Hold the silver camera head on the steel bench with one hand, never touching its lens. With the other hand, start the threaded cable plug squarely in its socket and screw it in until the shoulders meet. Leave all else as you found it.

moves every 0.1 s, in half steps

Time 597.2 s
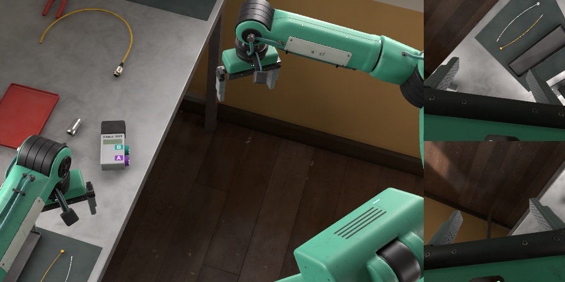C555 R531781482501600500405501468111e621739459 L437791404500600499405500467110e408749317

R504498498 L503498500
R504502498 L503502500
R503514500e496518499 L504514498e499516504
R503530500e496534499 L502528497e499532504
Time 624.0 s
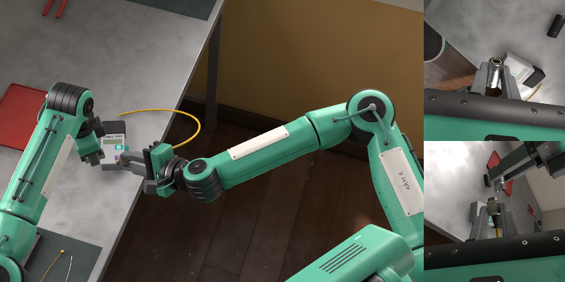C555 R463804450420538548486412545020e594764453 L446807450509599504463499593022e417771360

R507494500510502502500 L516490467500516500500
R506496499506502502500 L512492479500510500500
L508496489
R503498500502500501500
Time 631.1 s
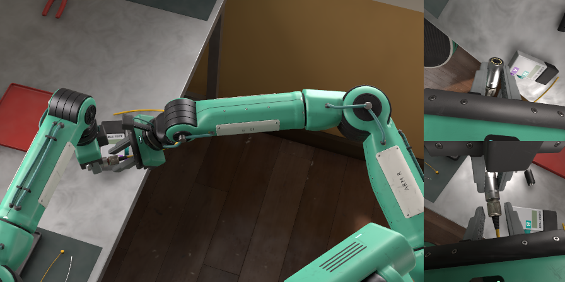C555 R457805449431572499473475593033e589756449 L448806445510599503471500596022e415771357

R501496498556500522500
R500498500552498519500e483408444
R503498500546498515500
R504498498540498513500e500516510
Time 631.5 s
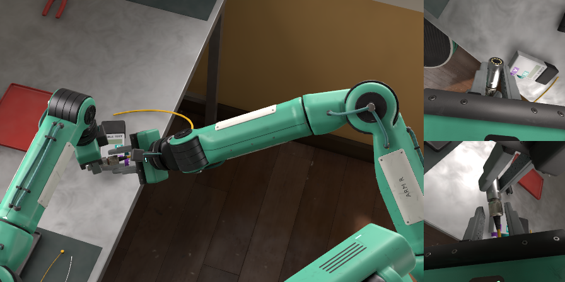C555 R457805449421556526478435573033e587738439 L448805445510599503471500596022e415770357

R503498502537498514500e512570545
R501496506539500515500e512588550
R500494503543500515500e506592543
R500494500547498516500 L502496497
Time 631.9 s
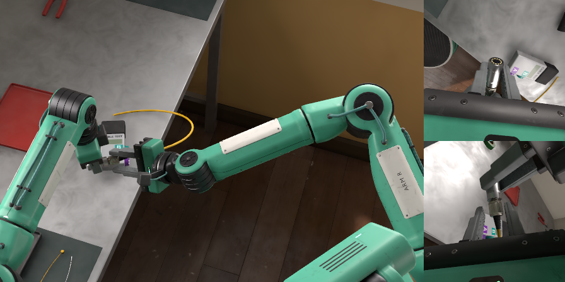C555 R457805450416540537484417554033e590753448 L448806446510599503471500596022e415771357

R500494500532498513500
R502494501514500508500
R503496500
hold
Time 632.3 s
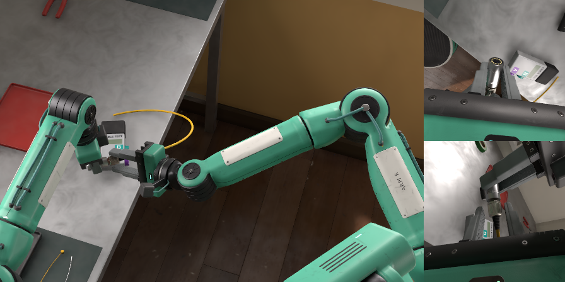C555 R456804450414529542489409541033e590760451 L448806445510599503471500596022e415770357

R503498500500500500477
R503496500501500498500
hold
R504496498489498495500
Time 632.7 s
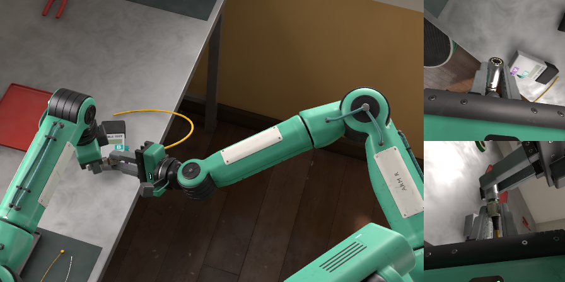C555 R456804450414530542488410541020e590759451 L448806445510599503471500596022e415771357

R504500498471498489500
R502500497459500486500e496440475
R503502495456500486500e491430467
R503500495456500486500
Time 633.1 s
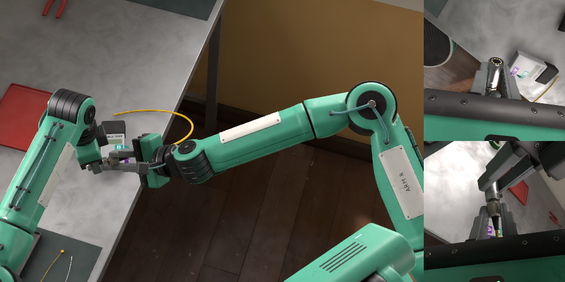C555 R457804450418549529480428566020e590749446 L448806445511599503470500596022e415771357

R505500496456500486500e492464480
R504498498454502485500e499510504
R504500498453502487500e505560531
R504500498453500487500 L503498500499500502500
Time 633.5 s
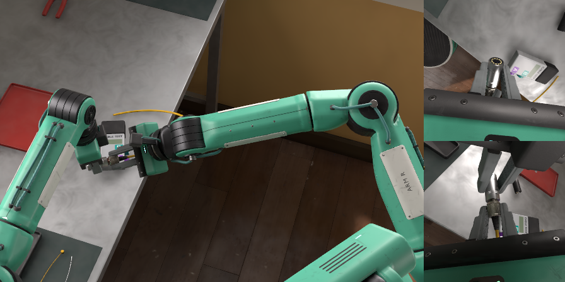C555 R457805450424564510474457586020e591749447 L448806446510599503471500596022e415771357

R504500498445500484500
R503498495432502479500
R503498492419502476500
R503498495415502475500
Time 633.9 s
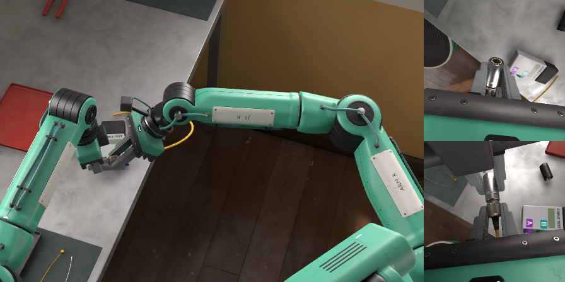C555 R457805449435571472471511595020e587768451 L448805446510599504471499596022e415771357

R503498495417502476500
R503496495417502476500
R503494495426502477500
R503496495438502481500
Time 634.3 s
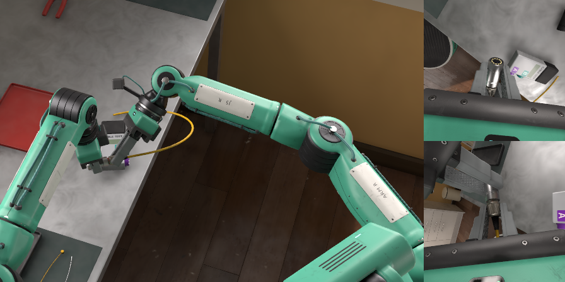C555 R457804448446553435478566572020e574782447 L448805446510599503471500596022e415770357

R504496498458502487513
R504496498479502492500
R503496500503504500500
R504500498529502508500
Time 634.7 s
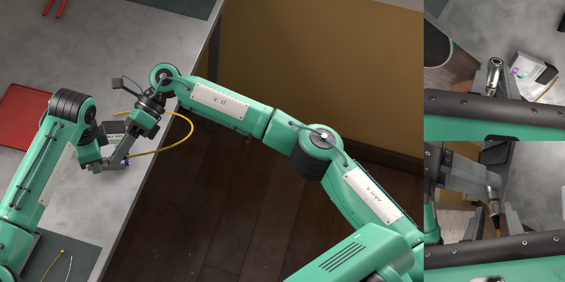C555 R457804448447548430481574565033e570785444 L448806445510599503471500596022e415770357

R504500501556502517500
R502500501581500524500
R502500501597500529500
R500498503603500530500
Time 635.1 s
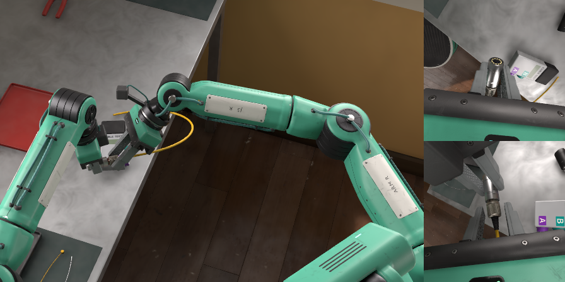C555 R457805448436570468472518594033e583775451 L448806445510599503471500596022e415770357

R502496504599500530500e552402502
R502496504589500526500
R502496501581502524500
R500496500564500520500e489388446
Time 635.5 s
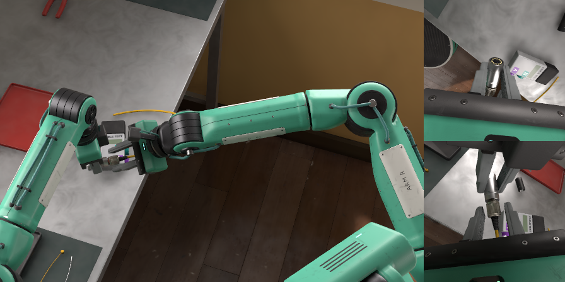C555 R457805450423563512475453585033e590751447 L448806446510599503471500596022e415770357

R501496498549498514500
R504498501541500511500
R504498501538500512500e504542525
R503496502540500513500e511578544
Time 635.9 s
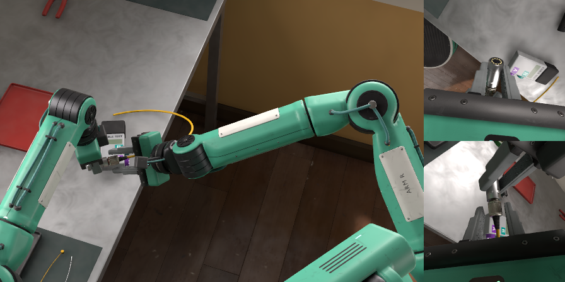C555 R457805450418550529480428566033e589744444 L448805445510599503471500596022e415770357

R502494504549500514500
R500492500556500517500
R500492497539500515500
hold
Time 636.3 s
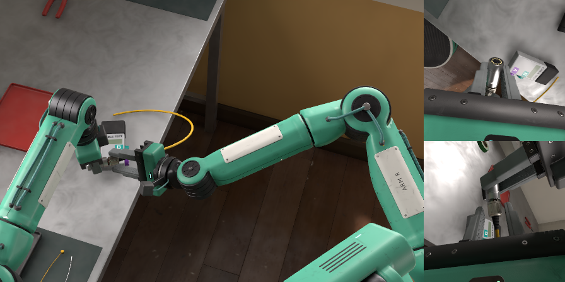C555 R456804450414531541487410541033e590758450 L448806445510599503471500596022e415770357

R503496500503502502500
hold
hold
R502496501500498500477
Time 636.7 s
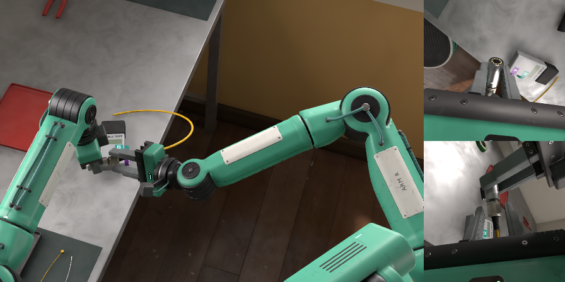C555 R456804450414530542488410541033e590759450 L448806445510599503471500596022e415770357

R502496501496498499500
R503498500481500496500
R503500500467500492500e500460486
R504500498459500489500e494440474
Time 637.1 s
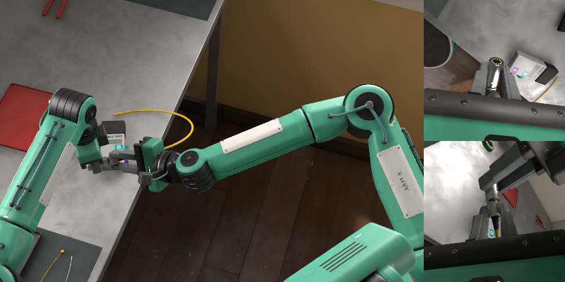C555 R456804450415539536484416553020e591754449 L448806446510599503471500596022e415770357

R502500497459500489500
R502500497460500487500
R504500498460502487500e488456472
R504498498461502490500e495496497
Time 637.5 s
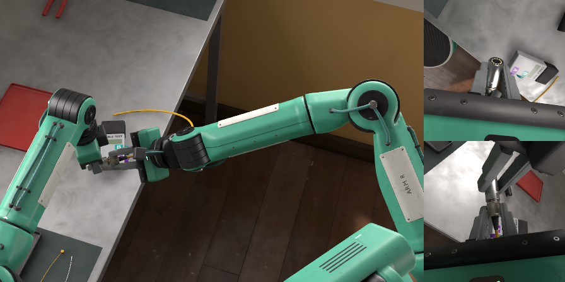C555 R457804450420557520477441577020e589742443 L448806445510599503471500596022e415771357

R501498498459502489500e505550528
R503498500458502487500
R503500500456500489500
R502500497443502484500
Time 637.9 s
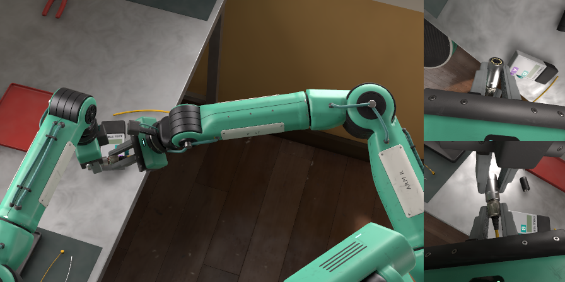C555 R457805449426568499472471592020e591754449 L448806446509600503471500596022e415770357

R503498495427502479500
R503498495419502476500
R503498495417502476500
R503496495415502475500 L502498497
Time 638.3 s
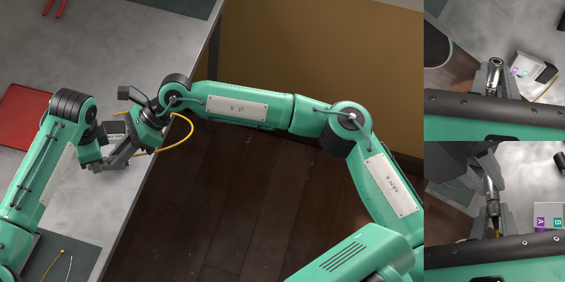C555 R457805448437568462471525592020e583773451 L448805446509599504471499596022e415770357

R503496495418502474500
R502496497430502478500
R504496498447502482513
R504496498466504489500
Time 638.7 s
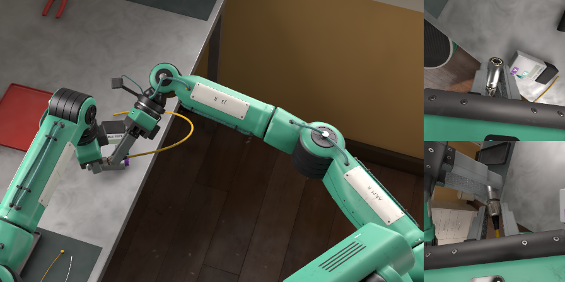C555 R457804448447548430479572566023e570784445 L448805446510599503471500596022e415770357

hold
R503498500512502504500
R503498500536500511500
R503500500567502520500
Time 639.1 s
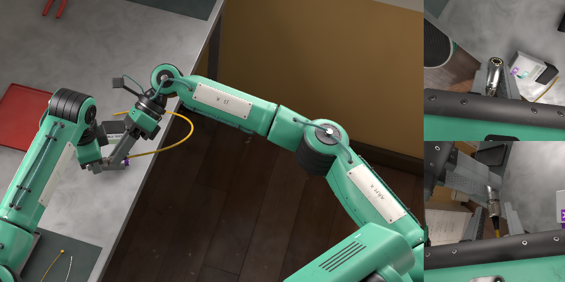C555 R457804448446552434478568570033e572783446 L448806445510599503471500596022e415770357

R503502502591502527500
R505498503601500529500
R502496504601500529500
R500496503594502529500e542396493
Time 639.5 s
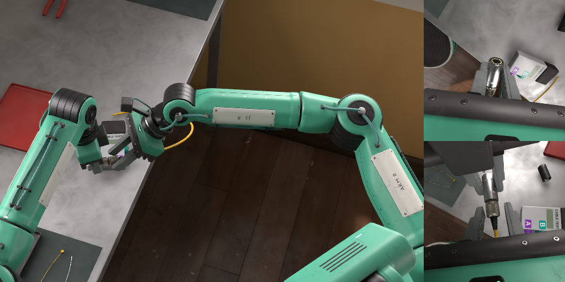C555 R457805449432571479471501596033e587767451 L448805445510599503471500596022e415770357

R499496502587502526500
R500496500574500523500
R501496498556500517500
R506498499541500511500
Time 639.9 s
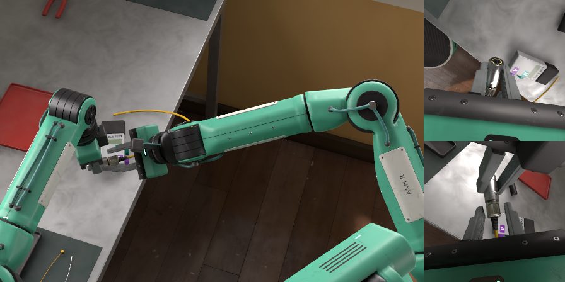C555 R456804450421558519477443579033e589742442 L448805445510599503471500596022e415770357

R506498499535500510500e498506503
R503498502535500512500e509556536
R500496503537500514500e511578544
R500494503546500515500e507590542
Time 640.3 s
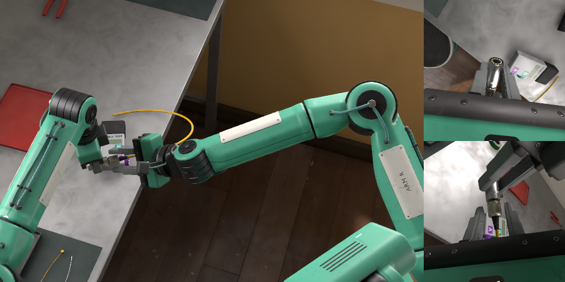C555 R456804450416545532482423561033e590749446 L448806446510599503471500596022e415770357

R502492501555500516477
R503494500540500513500
R501494498517500507500
hold
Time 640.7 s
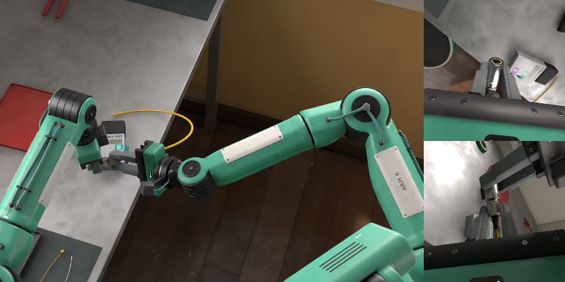C555 R456804450414530541488410541020e591760451 L448805445510599503470500596022e415770357

hold
R503498500486500495500
R503500500470500491500
R502500497459500489500e495448479
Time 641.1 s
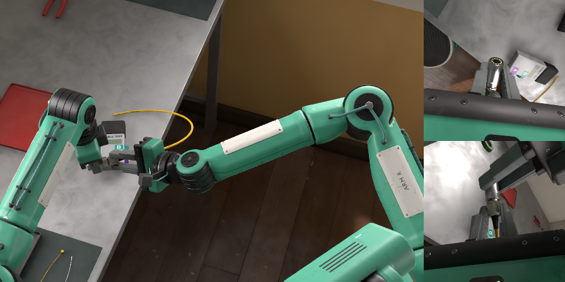C555 R456804450415540535484417554020e591757450 L448806446510599503470500596022e415771357

R502500497456500486500
R502500497456502486500
R502500497456502486500e490466479
R501498498455502488500e499512504
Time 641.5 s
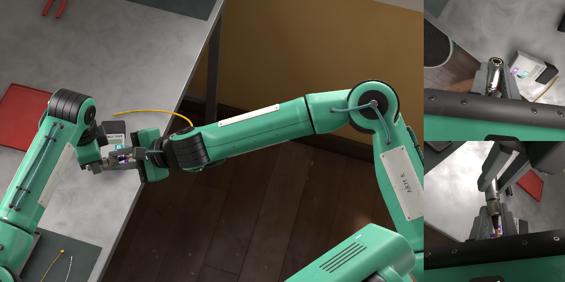C555 R456805450420556521477438575020e590745444 L448806445510599504471500596022e415771357

R501498498455502488500e505562531
R503498500455500488500
R504500498444500486500
R503498495430500481500
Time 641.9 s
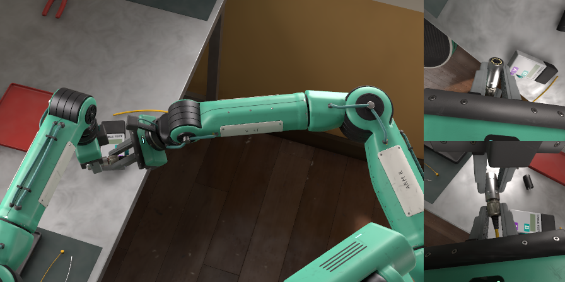C555 R457805449428569494472479594020e591759451 L448805446509599504471499596022e415770357

R502498494421502477500
R501498496417502476500
R503498495415502475500
R503496495415502475500
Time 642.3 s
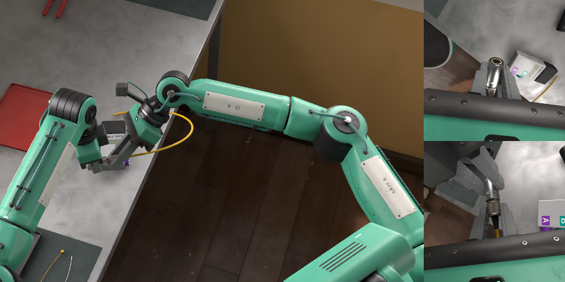C555 R457805448441564451473542587020e581776450 L448805446509599504471499596022e415770357

R502496497424502476500
R502496497438502481500
R504496498458502487513
R504496498479502492500
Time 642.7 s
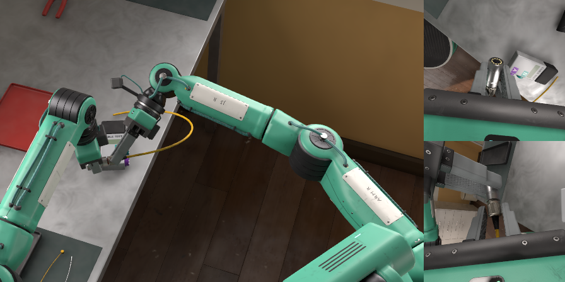C555 R457804448448547429479574564026e569785444 L448805446509599503471500596022e415770357

R504498501503502500500
R504500498526502508500
R503502500553502515500
R503502502582502523500
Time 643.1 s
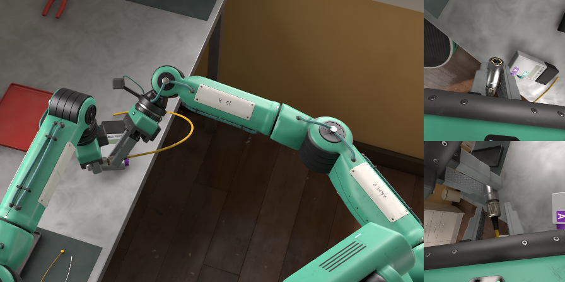C555 R457805448444556438477561576033e574782447 L448806445510599503471500596022e415770357

R503500502597502529500
R503498502602500532500
R500496503597500529500e552406502
R500496503588502527500
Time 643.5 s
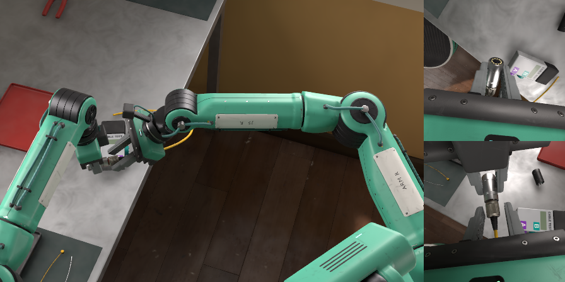C555 R456805449428570493472482594033e589765452 L448805445510599503471500596022e415770357

R500496500581502524500
R503496500564500520500e491390450
R503496500549498514500
R503498500539500510500
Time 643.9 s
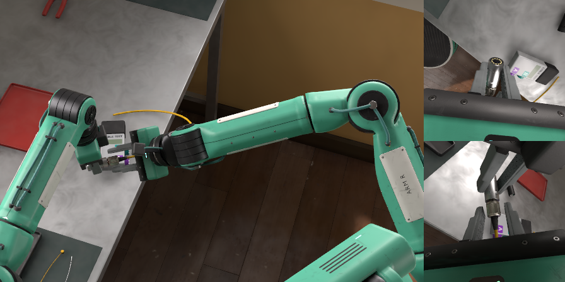C555 R456805450420556521477439576033e589743443 L448805445510599503471500596022e415771357

R503498500538500512500e502538521
R502496501540500513500e509574540
R504494505547502516500
R502492504556502517500
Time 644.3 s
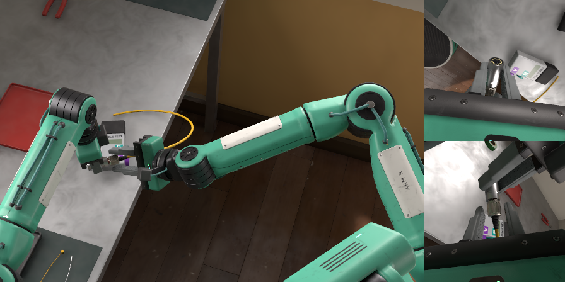C555 R457804450415539537484416553033e591753449 L448806446510599503471500596022e415771357

R501492498541500514500
R500494497517500507500
hold
R503498500
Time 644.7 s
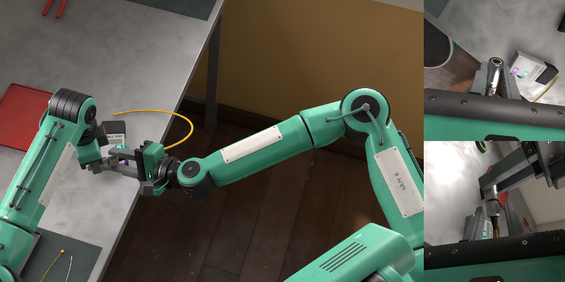C555 R456804450414530541488410541033e590760451 L448806445510599503471500596022e415771357

R503498500500500500477
hold
hold
R504498498485500497500
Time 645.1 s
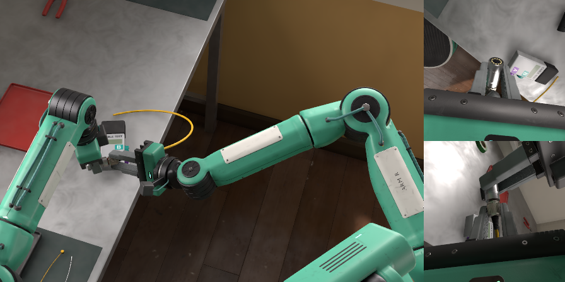C555 R456804450414531541488410542020e590760451 L448805445510599503471500596022e415771357

R504500498470500491500e500470490
R502500497460500487500e494442477
R503500495458500487500e492436470
R503500495456500486500
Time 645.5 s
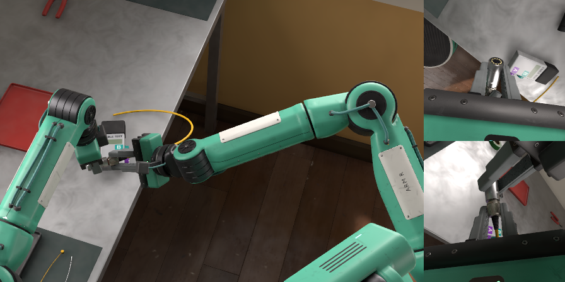C555 R456805450418549528480428567020e590749447 L448806445510599503471500596022e415771357

R502500497456502486500e492464480
R502498497456502489500e499508504
R504498498455502488500e507560532
R504498498453500487500
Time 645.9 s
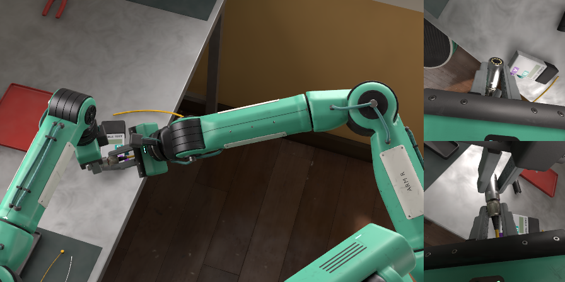C555 R456805449424564510475456586020e591749447 L448805446510599503471500596022e415770357

R504498498447500485500
R503498495432500482500
R502498494420500478500
R503498495417502476500
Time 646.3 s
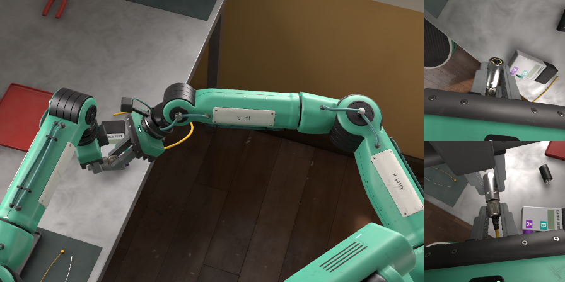C555 R457805449432571478471501596020e587768452 L448805446509599504471499596022e415770357

R503496495417502476500
R503496495417502476500
R503494495424502476500
R502494497438502481500
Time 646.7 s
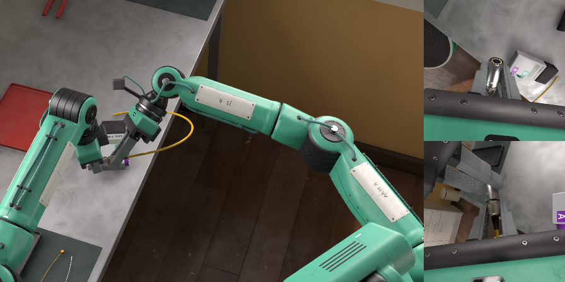C555 R457805448446553435477565572020e575782447 L448805446510599503471499596022e415770357

R504496498456502486513
R503496500476502493500
R504496501494502498500
R504498498509502501500
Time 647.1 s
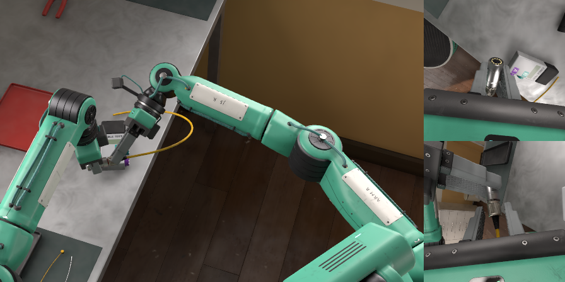C555 R457804448447545428481576562033e569786444 L448806445510599503471500596022e415770357

R504500498515502503500
R504500498515502506500
R501498498515500506500
R503498500517500504500
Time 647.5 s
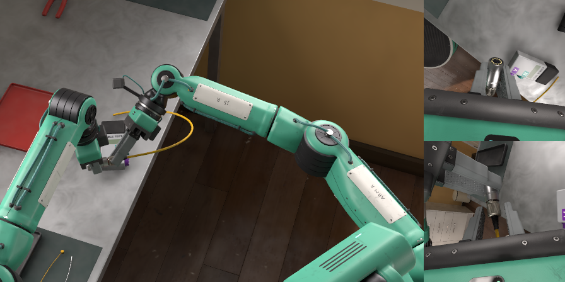C555 R457804448445552434479568570033e572784446 L448806445510599503471500596022e415770357

R503498500533500508500
R502500501565502519500
R502498501591502527500
R503498502602500532500
